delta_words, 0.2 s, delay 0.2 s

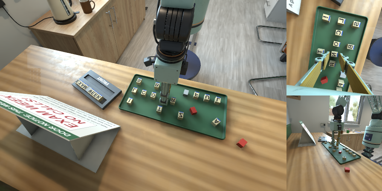R 71 552 367, 0 100 0, 27 0 96, 44. Camera 592, -4 83 56, 100 5 0

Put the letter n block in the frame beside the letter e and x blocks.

R down 1 tipaway 0 close 27
